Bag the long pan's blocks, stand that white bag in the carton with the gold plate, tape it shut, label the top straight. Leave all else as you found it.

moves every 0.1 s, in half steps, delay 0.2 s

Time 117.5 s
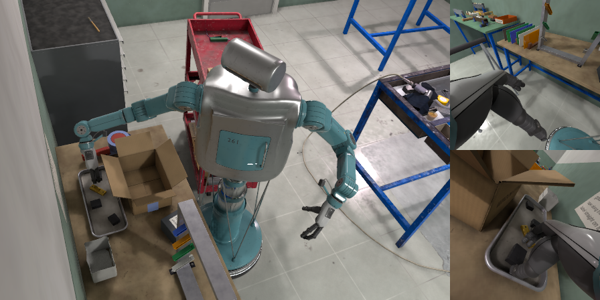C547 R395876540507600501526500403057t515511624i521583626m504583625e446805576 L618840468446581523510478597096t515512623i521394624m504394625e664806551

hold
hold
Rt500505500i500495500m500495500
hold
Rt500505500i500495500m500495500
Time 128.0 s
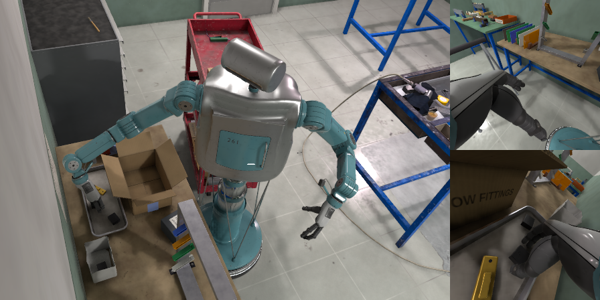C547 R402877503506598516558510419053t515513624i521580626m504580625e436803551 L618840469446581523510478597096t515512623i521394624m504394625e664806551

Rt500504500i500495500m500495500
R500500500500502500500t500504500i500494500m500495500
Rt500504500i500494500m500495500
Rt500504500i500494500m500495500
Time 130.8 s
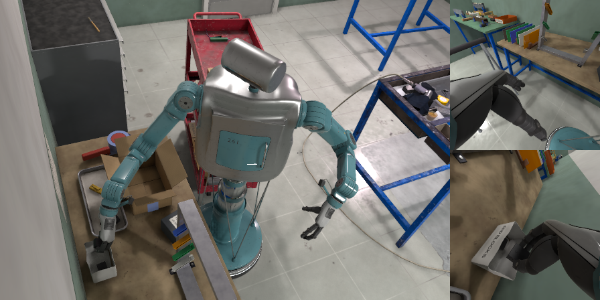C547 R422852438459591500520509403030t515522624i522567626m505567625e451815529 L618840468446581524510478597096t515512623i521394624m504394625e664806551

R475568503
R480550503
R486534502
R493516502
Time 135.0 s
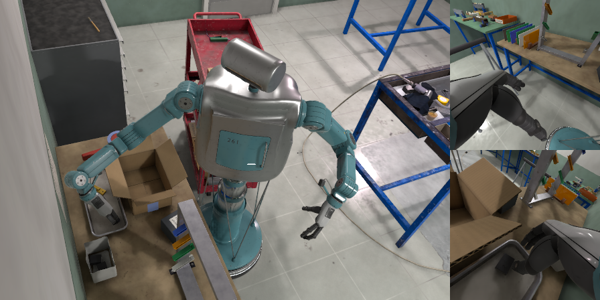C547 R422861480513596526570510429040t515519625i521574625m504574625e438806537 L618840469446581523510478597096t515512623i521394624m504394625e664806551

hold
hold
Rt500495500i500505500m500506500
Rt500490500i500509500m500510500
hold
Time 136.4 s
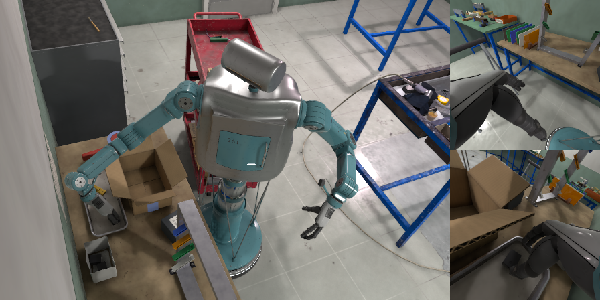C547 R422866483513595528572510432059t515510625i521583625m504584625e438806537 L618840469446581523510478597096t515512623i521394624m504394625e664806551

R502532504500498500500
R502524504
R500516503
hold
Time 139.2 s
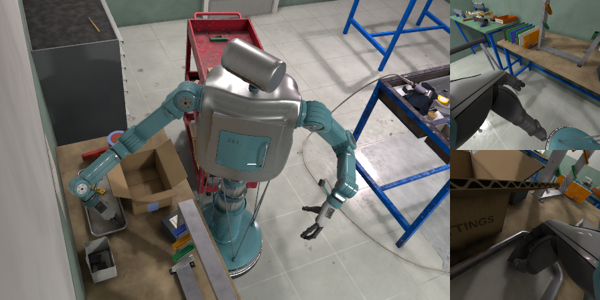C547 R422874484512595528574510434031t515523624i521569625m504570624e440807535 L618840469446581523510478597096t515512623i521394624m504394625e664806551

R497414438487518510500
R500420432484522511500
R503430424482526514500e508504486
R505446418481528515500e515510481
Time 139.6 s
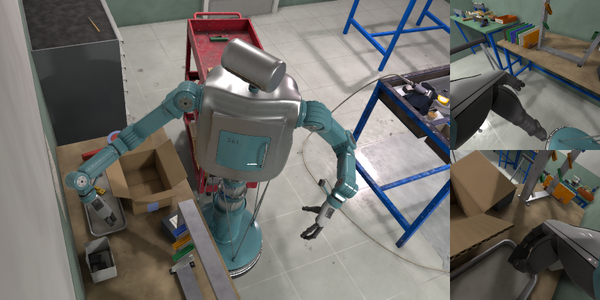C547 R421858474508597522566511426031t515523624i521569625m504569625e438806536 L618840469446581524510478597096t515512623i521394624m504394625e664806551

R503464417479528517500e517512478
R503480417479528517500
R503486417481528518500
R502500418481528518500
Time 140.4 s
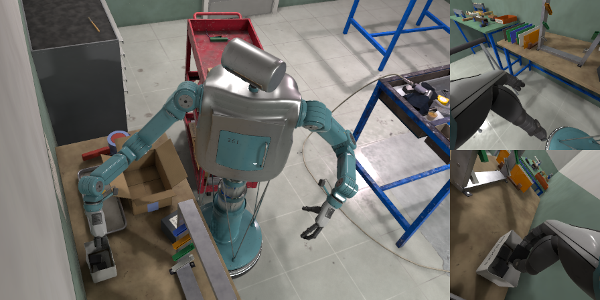C547 R421846438488599495530499405031t515523624i521569625m504569625e446810526 L618840469446581523510478597096t515512623i521394624m504394625e664806551

R489580494
R492564497
R496546499
R497528500m500494499
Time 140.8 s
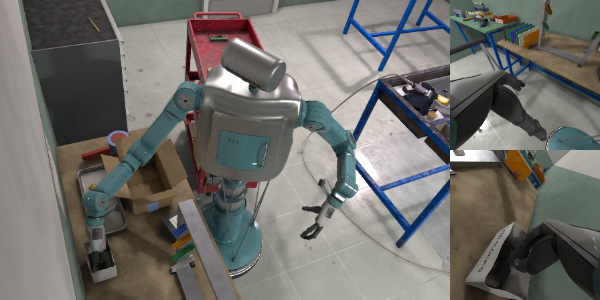C547 R419862432484598492525496403031t515523624i521569625m504569625e450812522 L618840469446581523510478597096t515512623i521394624m504394625e664806551

hold
hold
hold
hold
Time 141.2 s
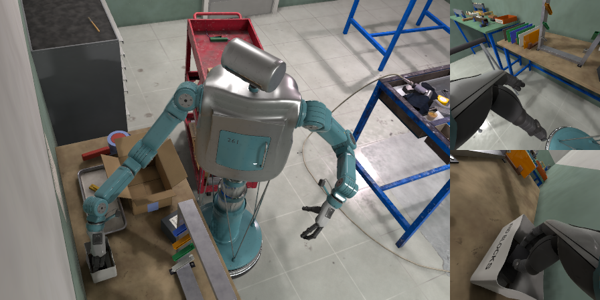C547 R419869432484598492525496403031t515523624i521568625m504569625e451812520 L618840469446581523510478597096t515512623i521394624m504394625e664806551

R498500499e489496504
Re474486511
R500500500e466480514
Re466476514
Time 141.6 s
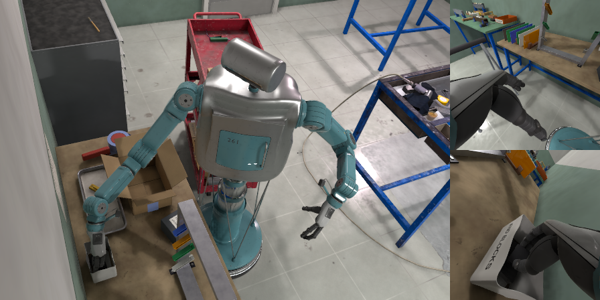C547 R418869432484598492525496403031t515523624i521568625m504569625e451812520 L618841469446581523510478597096t515512623i521394624m504394625e664806551

Re467474510
Re468472508
Re470472507
Rt503516496e472474504
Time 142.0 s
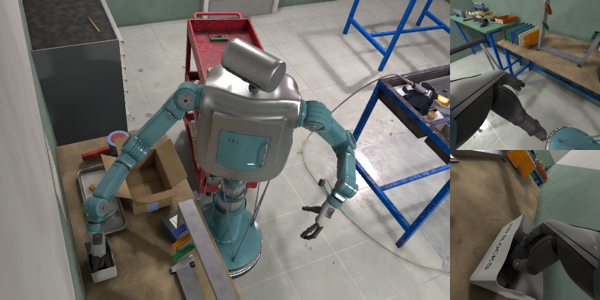C547 R418869432484598492525497403031t515523624i521568625m504569625e443807523 L618840469446581523510478597096t515512623i521394624m504394625e664806551

hold
hold
Rt501515497
Rt500507499i500496499m500498499
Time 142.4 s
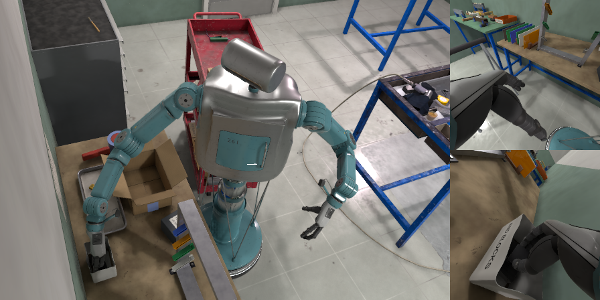C547 R418869432484598492525497403031t517523624i521568625m504569625e438802524 L618840469446581523510478597096t515512623i521394624m504394625e664806551

Rt499500500i500501500m500501500
Rt500499500
Rt500498500i500502500m500502500
Rt500497500i500503500m500503500
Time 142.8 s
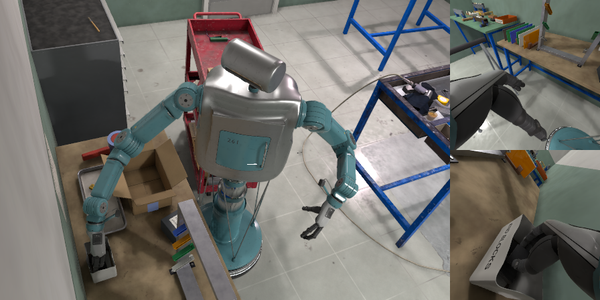C547 R418869432484598492525496403032t516522624i521569625m504569625e438802524 L618840469446581523510478597096t515512623i521394624m504394625e664806551

Rt500495500i500505500m500506500
Rt500491500i500511500m500511500
Rt499486500i500515501m500515500
Rt499483500i500518501m500517500
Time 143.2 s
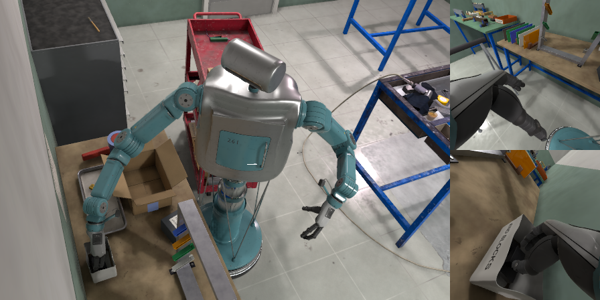C547 R418869432484598492525496403038t516519624i521572625m504573625e438802524 L618840469446581523510478597096t515512623i521394624m504394625e664806551

Rt500482500i500517500m500517500
Rt500483499i500514500m500517500
Rt500487498i500510499m500514500
Ri500507499
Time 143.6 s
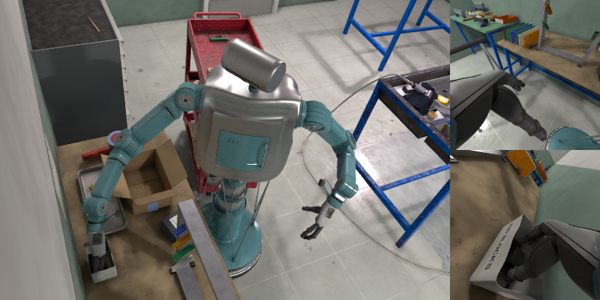C547 R418869432484598492525496403083t515498625i521596626m504595626e438802524 L618840469446581523510478597096t515512623i521394624m504394625e664806551

Ri500504499
Rt500499500
hold
hold
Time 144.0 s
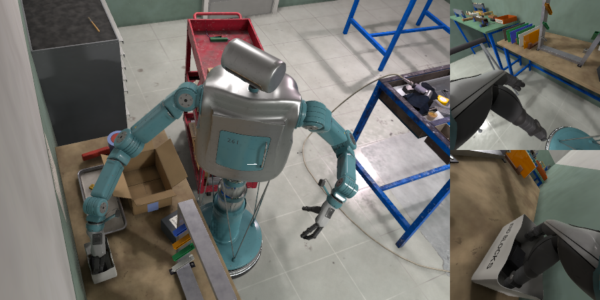C547 R418869432484598492525496403096t515488623i521604625m504606626e438802524 L618840469446581523510478597096t515512623i521394624m504394625e664806551

hold
hold
hold
hold
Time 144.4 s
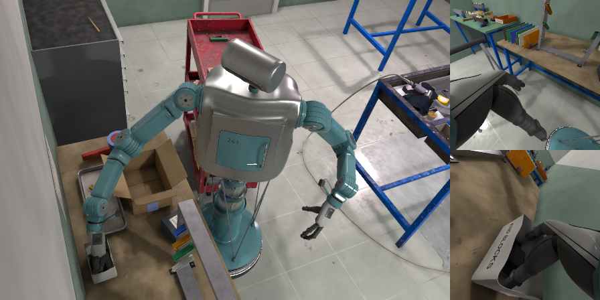C547 R418869432484598492525496403096t515488623i521604625m504606626e438802524 L618840469446581523510478597096t515512623i521394624m504394625e664806551

hold
R502490501
R503476502
R505452504500502500500
R509430504
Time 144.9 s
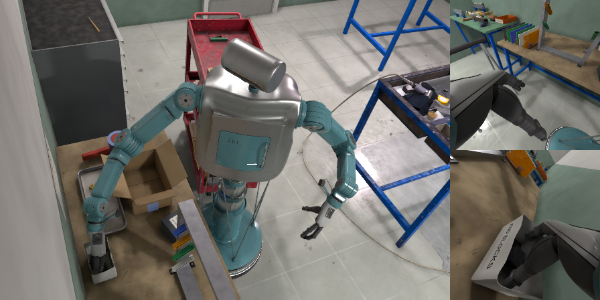C547 R419868432484598492525496403096t515488623i521604625m504606626e438802524 L618840468446581524510478597096t515512623i521394624m504394625e664806551

R511426506497512498500
R511440506492524494500
R508462506489532491500
R505480504489536491500
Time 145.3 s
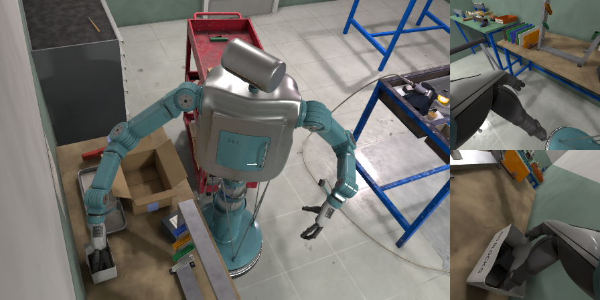C547 R420855433484598492521495402096t515488623i521604625m504606626e433798530 L618840469446581523510478597096t515512623i521394624m504394625e664806551

R503492502489536491500
R503500502489536491500
R503504502489536491500
R503504502489536491500
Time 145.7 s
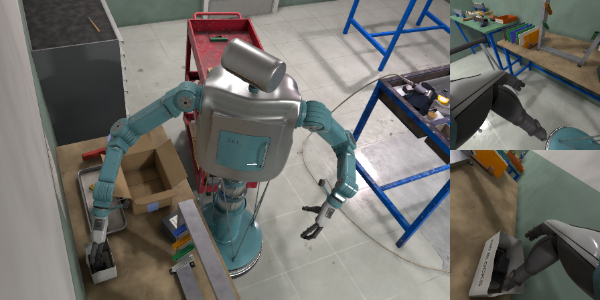C547 R422849434487598488496487401096t515488623i521604625m504606626e433800535 L618840469446581523510478597096t515512623i521394624m504394625e664806551

R503502502490536493500
R503502502490536493500
R503502502490534493500
R503504502488534493500
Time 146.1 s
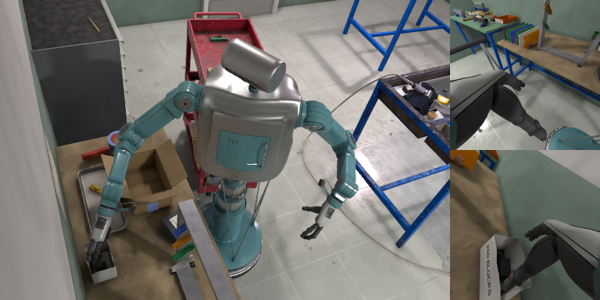C547 R422850434489598483469480407096t515488623i521604625m504606626e440807538 L618840469446581523510478597096t515512623i521394624m504394625e664806551

R503504502488536493500
R503502502490536493500e543528493
R503502502490536493500
R504502501489536494500
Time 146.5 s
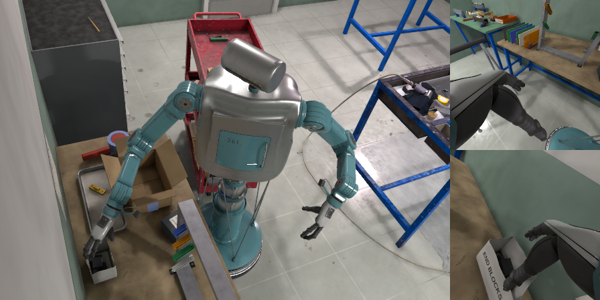C547 R423851435490597477444475421096t515488623i521604625m504606626e449815538 L618840469446581523510478597096t515512623i521394624m504394625e664806551

R504504501490536493500
R504502501489534491500
R503502502489534494500
R503502502489534494500
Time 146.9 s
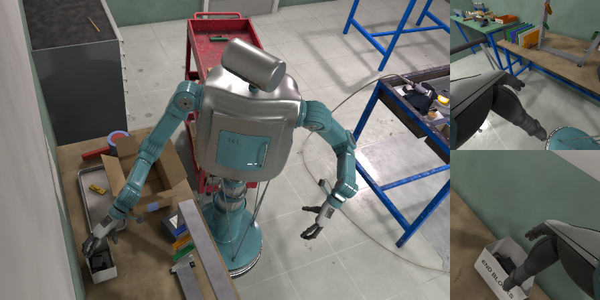C547 R424851435489596473424474440096t515488623i521604625m504606626e459821535 L618840469446581523510478597096t515512623i521394624m504394625e664806551

R503504502492528494500
R502502501495518496500
R502502501497510498500
hold
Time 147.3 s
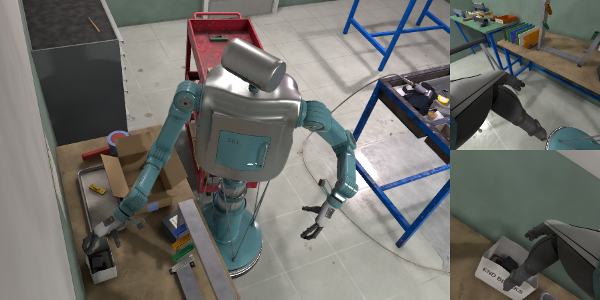C547 R424851435487594469411475462096t515488623i521604625m504606626e468824531 L618840468446581523510478597096t515512623i521394624m504394625e664806551

hold
R500502500
R500512497
R498524496
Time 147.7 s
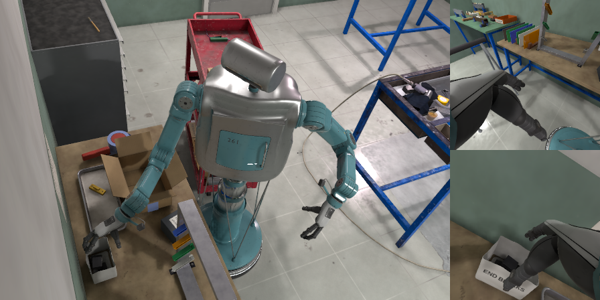C547 R424852435486594468409475467096t515488623i521604625m504606626e470824530 L618840469446581523510478597096t515512623i521394624m504394625e664806551

R495532494
R489538491
R475528486501500498500e484492485
R467516484502500497500e475486481
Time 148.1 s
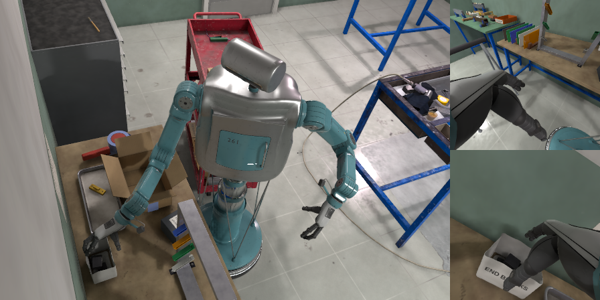C547 R424856435486594468409475467096t515488623i521604625m504606626e470824530 L618840469446581523510478597096t515512623i521394624m504394625e664806551

R471516488504498488500
R486522495507494480500
R496526499511492476500
R497526500511494476500
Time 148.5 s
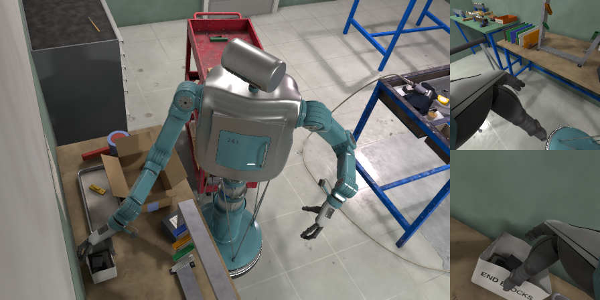C547 R418861432490595470408479466096t515488623i521604625m504606626e466822526 L618840468446581523510478597096t515512623i521394624m504394625e664806551

R500520500509496482500
R502512501504496488500
R502506501502498494500
hold
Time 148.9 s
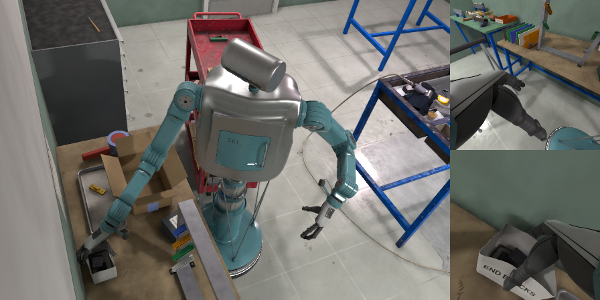C547 R418867432507597477408497461096t515488623i521604625m504606626e462819522 L618840468446581523510478597096t515512623i521394624m504394625e664806551

hold
Rt500504501i500495501m500495500
R500500503i500495501
Rt500504501i500497500
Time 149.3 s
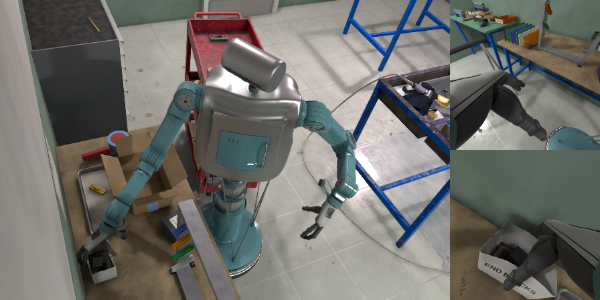C547 R419867432510597478408500460096t515488623i521604625m504606626e462819522 L618840469446581523510478597096t515512623i521394624m504394625e664806551

R500500503t500507501m500495500
R502500504t500506500
R501500506i500505498m500495500
R501500506t500503500i501509498m500495500
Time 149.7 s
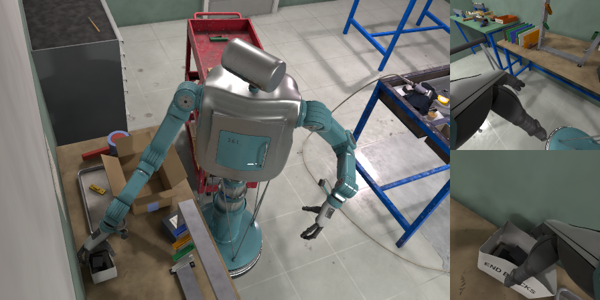C547 R419867432510597478408500460089t515494624i521595627m504601625e462819522 L618840469446581523510478597096t515512623i521394624m504394625e664806551

Rt500505500m500495500
R500500503t500505500m500495500
R500500503t500504500m500495500
Rt500504500m500495500
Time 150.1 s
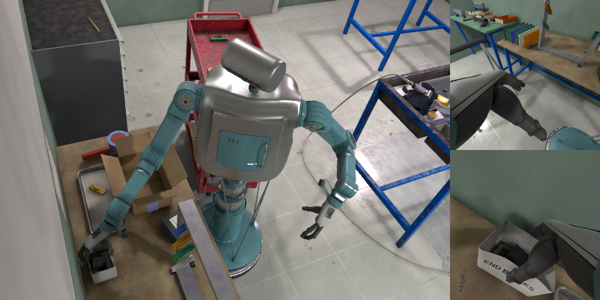C547 R419867433510597478408500460083t515500625i521600626m504594625e462819523 L618840469446581523510478597096t515512623i521394624m504394625e664806551

Rt500505500m500495500
Rm500495500
Rt500504500m500495500
Rt500504500m500495500
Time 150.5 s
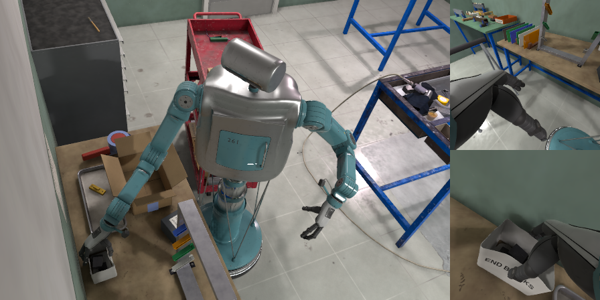C547 R419867434510597478408500460075t515505624i521602625m504588625e462819524 L618840469446581523510478597096t515512623i521394624m504394625e664806551

Rt500504500m500495500
Rt500504500m500495500
Rt500504500m500495500
Rm500495500
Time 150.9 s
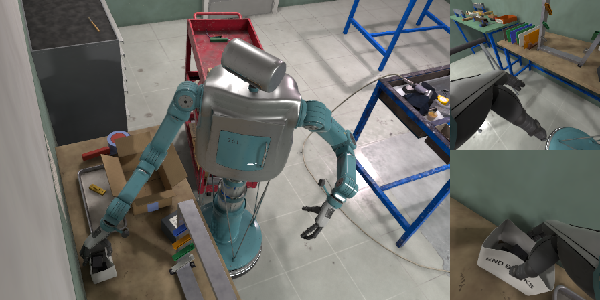C547 R419867434510597478408500460067t515510624i521602625m504582626e462819524 L618840469446581523510478597096t515512623i521394624m504394625e664806551

Rt500503500m500495500
Rt500503500m500495500
Rm500494500
Rt500503500m500494500
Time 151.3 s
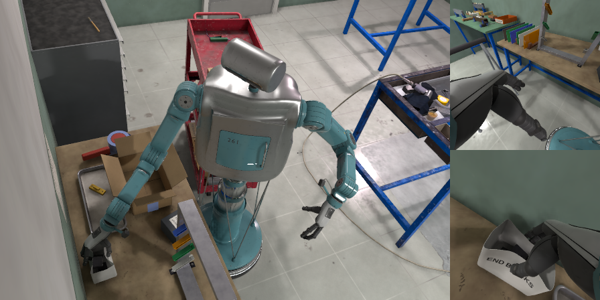C547 R419867434510597478408500460061t515514624i521602625m504576626e462819524 L618840469446581523510478597096t515512623i521394624m504394625e664806551

Rm500494500
Rt500503500m500494500
Rm500494500
Rt500503500m500494500
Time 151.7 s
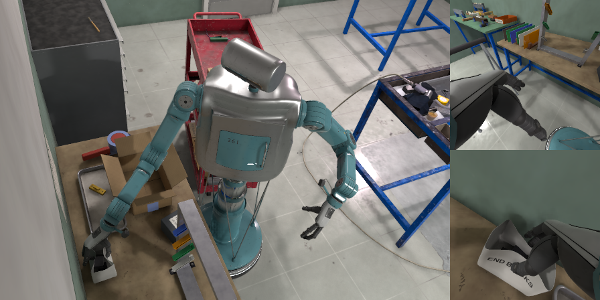C547 R419867434510597478408500460054t515517625i521602625m504569626e462819524 L618840469446581523510478597096t515512623i521394624m504394625e664806551

Rt500503500m500494500
Rm500494500
Rt500503500m500494500
Rt500503500m500493499
